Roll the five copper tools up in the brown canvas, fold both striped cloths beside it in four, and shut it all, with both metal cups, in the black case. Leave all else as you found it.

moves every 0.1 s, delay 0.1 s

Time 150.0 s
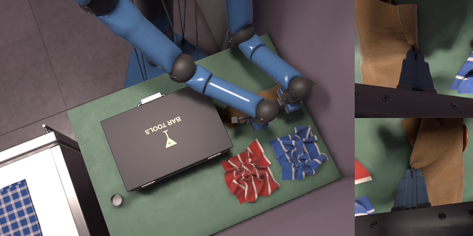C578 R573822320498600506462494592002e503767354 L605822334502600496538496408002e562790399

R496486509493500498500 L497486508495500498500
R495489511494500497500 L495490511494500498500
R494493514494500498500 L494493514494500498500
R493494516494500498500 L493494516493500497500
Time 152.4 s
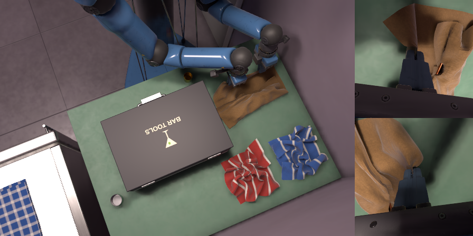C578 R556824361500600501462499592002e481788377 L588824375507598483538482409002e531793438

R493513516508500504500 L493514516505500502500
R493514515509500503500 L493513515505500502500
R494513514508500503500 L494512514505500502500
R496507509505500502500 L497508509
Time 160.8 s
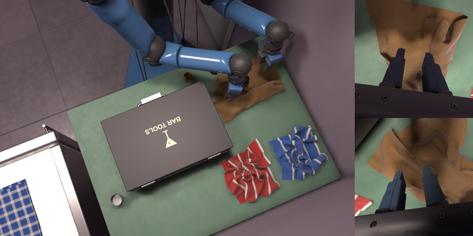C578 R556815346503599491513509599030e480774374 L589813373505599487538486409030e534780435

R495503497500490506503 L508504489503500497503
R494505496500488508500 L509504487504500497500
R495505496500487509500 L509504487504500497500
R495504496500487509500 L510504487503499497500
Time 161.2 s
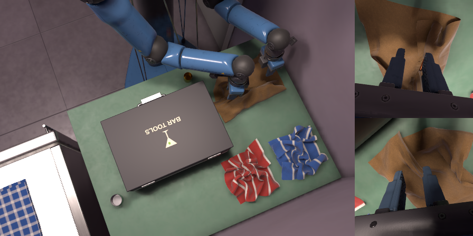C578 R554817344494599490494509599033e482773373 L593815368510599493538490408030e539781431

R494504497500487508500 L509504487503499496505
R494504497500487508500 L509504487504500496500
R494503496499487508503 L509504487504500497500
R494504496499487508500 L509504487504500497500
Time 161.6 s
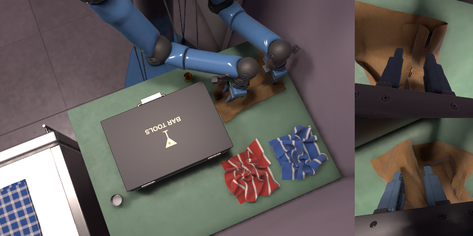C578 R551818343484598488473508596036e485771373 L597817362515599499538493408035e544782425

R495504497500488508500 L508504488503500497500
R497502498500493505500 L505502493
hold
hold
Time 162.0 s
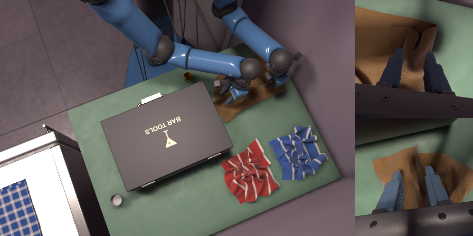C578 R550820342478596485462505592036e486771372 L600818358518598501538495408035e547782422

hold
hold
R499507499
R497515498
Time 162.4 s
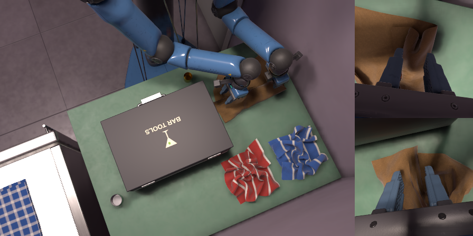C578 R550821341478596485462505592036e486771372 L600818358518598501538494408035e546782422

R496517498
R496517499500500500497
R496517499500500500497
R497516499
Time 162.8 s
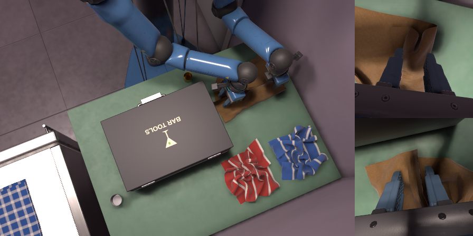C578 R548829341478596485462505592036e485772372 L600818358518598501538494408035e546782422

R498509500500500499493
R497505502500500500490
R497505502500500500495
R498505502500500500493
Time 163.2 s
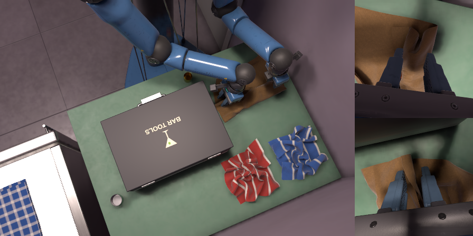C578 R548830341479597486462505592024e484772373 L600818359518598501538494408035e546782422

R498505502
R498505503500500501494
R497505504
R497505503500500501494
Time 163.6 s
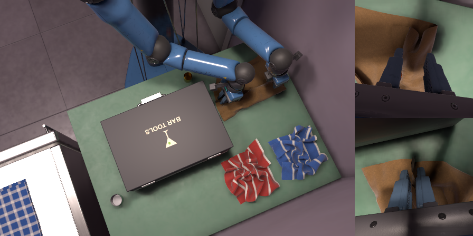C578 R547830342478597486462505592013e483772373 L600818359518598501538494408035e546782422

R497505504500500501494
R496505505
R496505504500500500495
hold
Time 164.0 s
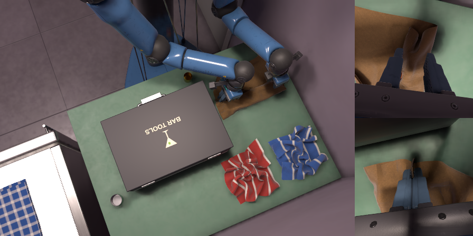C578 R547830344479597485462506592002e482773374 L600818358518598501538494408035e546782422

hold
hold
R498505501
hold
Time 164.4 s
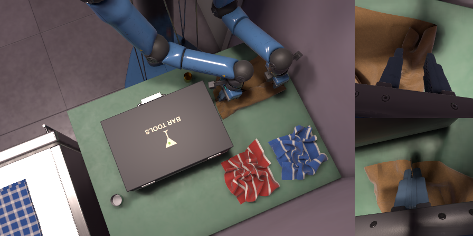C578 R547830344479597485462506592002e482773374 L600818359518598501538494408035e546782422

hold
hold
hold
hold
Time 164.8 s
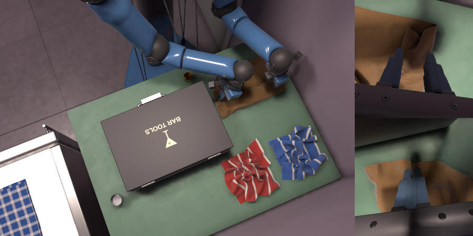C578 R547830344479597485462506592002e482773374 L600818359518598501538494408035e546782422

R499500499 L499498501500500501500
R501495498 L497495503499500503500
R502490498 L495494504499500504500
R503487498 L495494504499500503500
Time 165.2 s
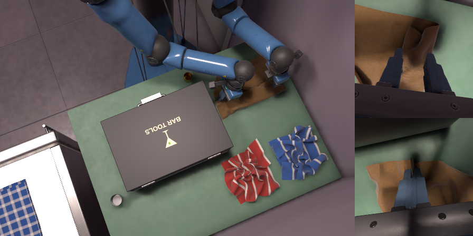C578 R547828343478597486462505592002e483773374 L598816360514599500538495408035e546782422

R503487498 L495494505499500503500
R503488497 L495494505498500503500
R504489494 L495495503498500503500
R506489490 L495496503499500503500
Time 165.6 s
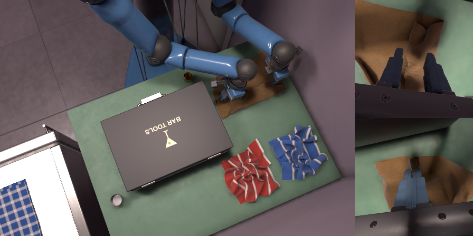C578 R549822342478597486462505592002e485772373 L596814361510600497538494408035e545782423

R506490489 L495496503500500503500
R506490489 L495496502499500503500
R506490489 L495496502499500503500
R506490489 L495496503499500503500
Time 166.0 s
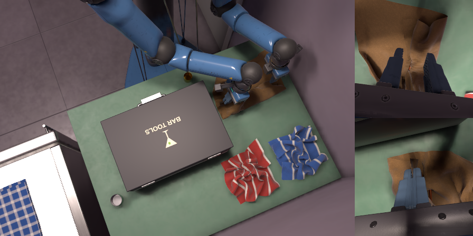C578 R551818337478597486462505592002e489769370 L594812362505600496538495408035e545782424

R506490489 L495496503499501502500
R505491490 L495497502499501502500
R503494494 L497498501
R501498498
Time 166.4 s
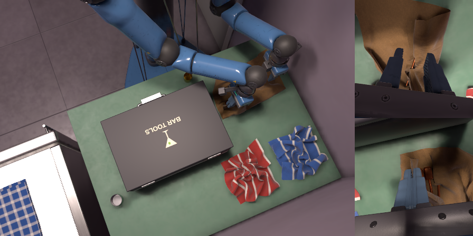C578 R554814333478597486462505592002e491767368 L592811363502600495538494408035e545782424

hold
hold
hold
hold
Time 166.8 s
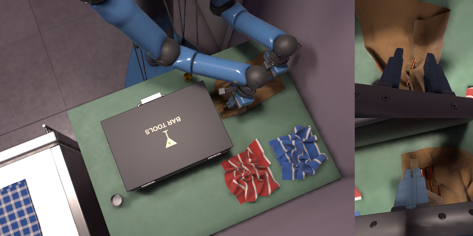C578 R554814333478597486462505592002e492767368 L592811363502600495538494408035e545782424

hold
R505498496501500499500 L500500500
R510497493503500498500
R512496492504500498500
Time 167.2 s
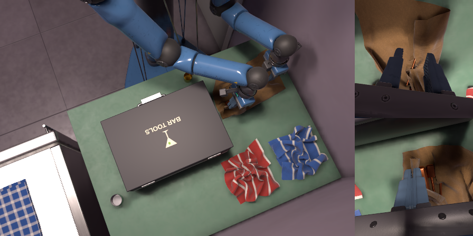C578 R556814331480597488462504593002e493765366 L592811363502600495538494408035e545782424

R512497491503500498500
R512496491503500498500
R511496492503500498500
R512496492503500498500
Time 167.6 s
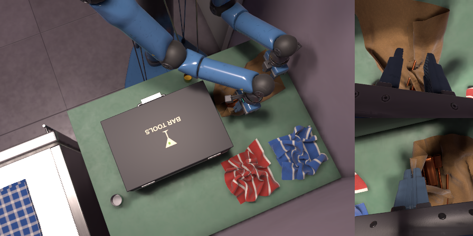C578 R561812327482598493462500593002e498761362 L592811363502600495538494408035e545782424

R512496492503500498500
R512496491503500497500
R511496492503500497500
R507497495
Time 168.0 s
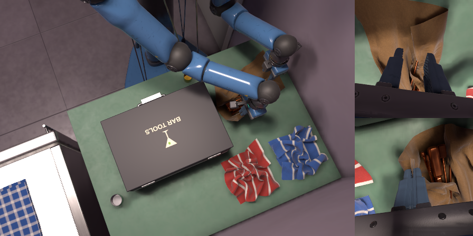C578 R566811324486599497462497593002e502756358 L592811363502600495538494408035e545782424

hold
hold
hold
hold
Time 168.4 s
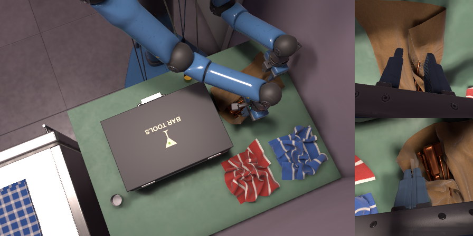C578 R567811323486599498462497593002e502756358 L592811363502600495538494408035e545782424

hold
hold
hold
hold
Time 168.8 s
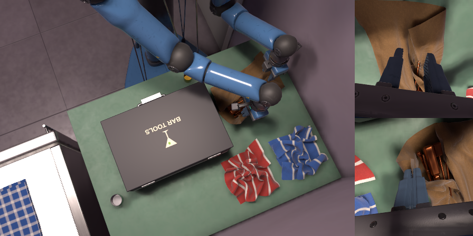C578 R567811323486599498462497593002e502756358 L592811363502600495538494408035e545782424

hold
hold
R499501500501500499500 L503505503500499497500
R498503500501500498500 L506510505501499494500
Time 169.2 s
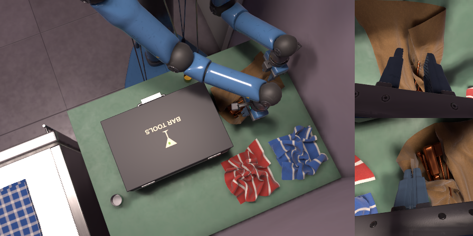C578 R567811323487599498462497593002e502756358 L593812364504600495538494408035e544782425

R498503499501500498500 L506512506501500492500
R498503499501500498500 L505513506501500492497
R498504500501500498500 L506513506501499492500
R498504500501500498500 L506512505500499493500
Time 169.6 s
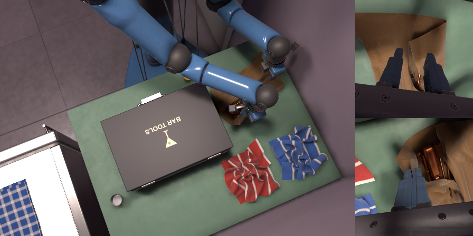C578 R566813323490599500462496593002e500758358 L596818366516599497538491408035e541781430

L504507503500500495500
hold
hold
hold
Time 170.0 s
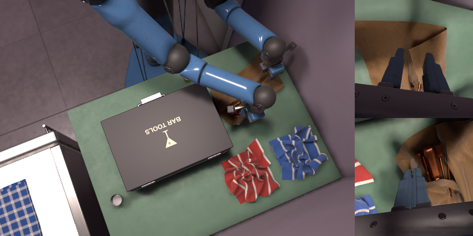C578 R566813323491600500462496592002e499758358 L597819367520598497538489408032e539781432

hold
L498502500495495499500
L496504500490491498500
L495505500489491498500
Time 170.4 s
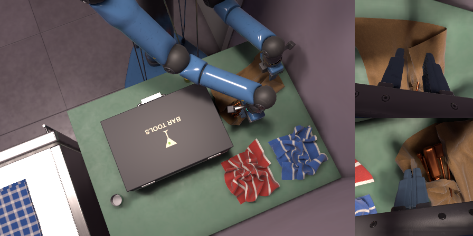C578 R566813323491600500462496592002e499758358 L596821367522597491544482412032e537781435

L495505499489491498500
L496505499488490497500
L496505499488490497500
L496505500488491497500
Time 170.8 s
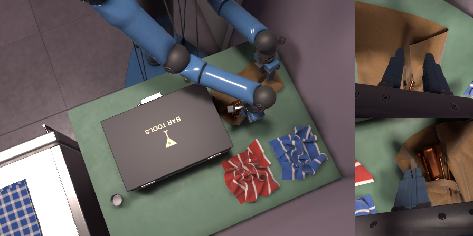C578 R566813323491600500462496592002e499758358 L594823367528593478555466424032e531779443

L496505500488491497503
L496504500489490497500
L497505500490491498500
L500507499493495499500
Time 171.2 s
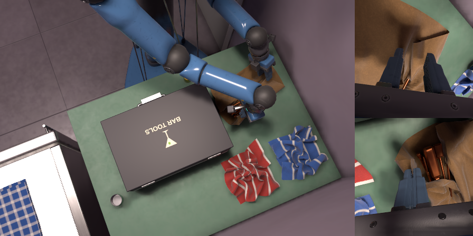C578 R566813323491600500462496592002e499758358 L593825366536588467563452439035e526775451

L502508497498498499500
L503508496
L504508496
L506505495
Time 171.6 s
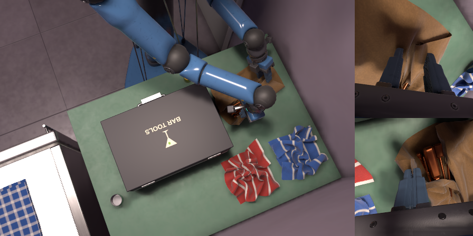C578 R566813323491600500462496592002e499758358 L594829365537587466564450441035e527776451

L508501493
L509499492
L509500492500500500494
hold
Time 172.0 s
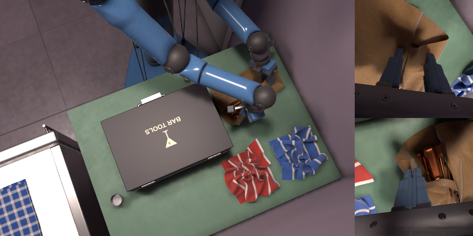C578 R566813323491600500462496592002e499758358 L598829362537587466564450441035e529778446

L500501500500500500490
L498501502
L498501502500500500490
L498501502
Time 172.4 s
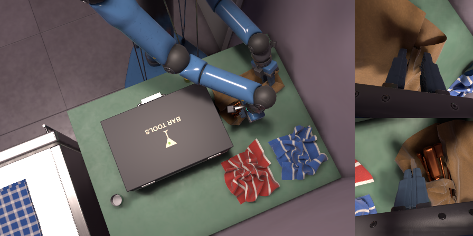C578 R566813323491600500462496592002e499758358 L597830362537587466564450441018e529777446

L498502502500500500494
L498502502
L497501502500500500494
L497502503500500500494
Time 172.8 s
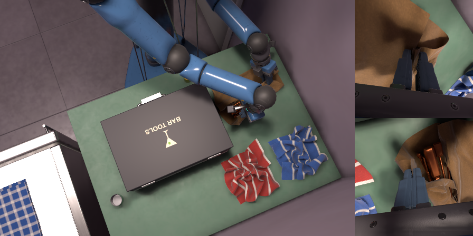C578 R566813323491600500462496592002e499758358 L596830363537587466564450442003e528777447

L497503503500500500495
hold
R500500500
hold
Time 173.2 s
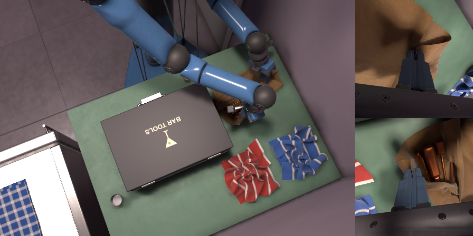C578 R566813323491600500462496592002e499758358 L596831363537587466564450442002e528777448

hold
hold
hold
hold
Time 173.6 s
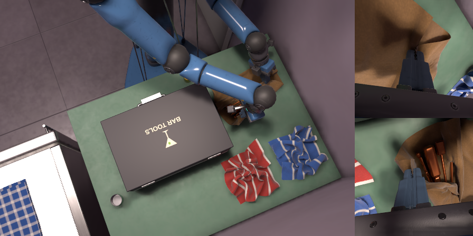C578 R566813323491600500462496592002e499758358 L596831363537587466564450442002e528777448

hold
hold
hold
hold
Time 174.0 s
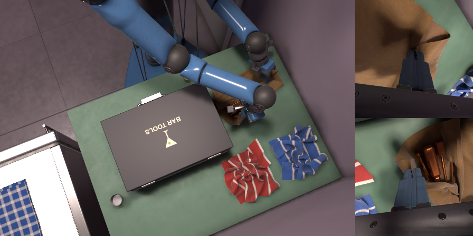C578 R566813323491600500462496592002e499758358 L596831363537587466564450442002e528777448

hold
hold
hold
L500495499502503501500
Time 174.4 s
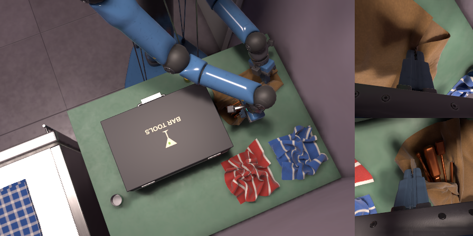C578 R566813323491600500462496592002e499758358 L596831363537587466564450442002e528777448

L501491497504505502500
L501489496505506503500
L501488496505506503500
L501488497505506502500
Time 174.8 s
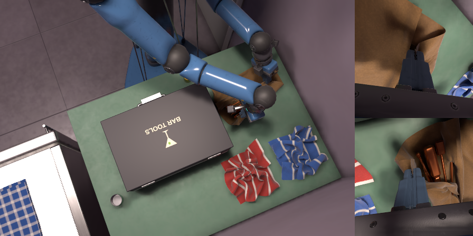C578 R566813323491600500462496592002e499758358 L596827362531590469560457433002e530778444

L501489496505507502500
L500489497505507503500
L501488497505506503500
L501488496505506503500
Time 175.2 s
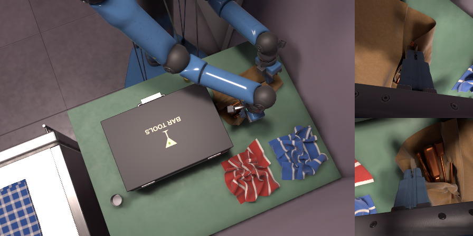C578 R566813323491600500462496592002e499758358 L596822361524593473555464424002e534780439

L500489497505506502500
L500493498503503501500
L500498499501501501500
hold
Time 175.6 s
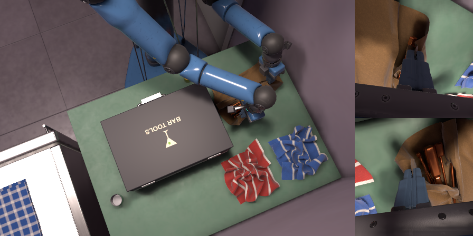C578 R566813323491600500462496592002e499758358 L596819360521595477551469420002e536781435

L500500501
L500500500
R499501499 L501500496502501501500
R499502498500500499500 L503499491503502503500
